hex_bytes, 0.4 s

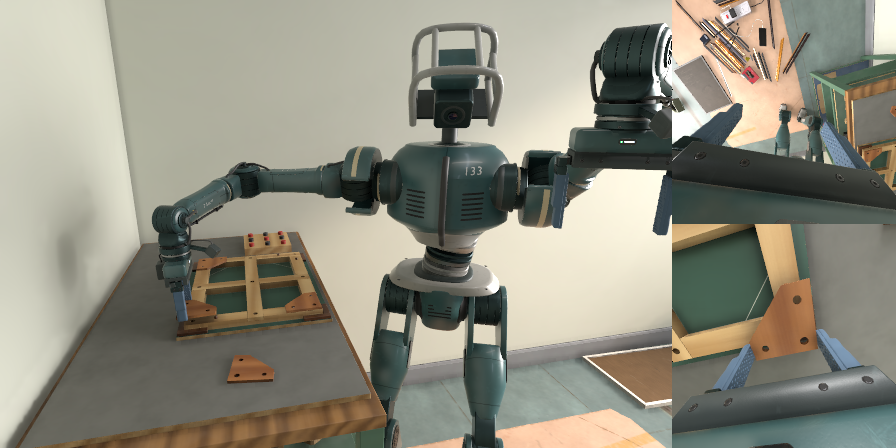R -356 460 915, 3 100 0, 22 -1 -98, 85. L 359 163 556, 0 100 0, -96 0 29, 110. Base. Camera 529, 0 28 96, 100 1 0

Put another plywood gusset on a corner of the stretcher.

88F7A288B80F8867F8502800800800800800800000800800800
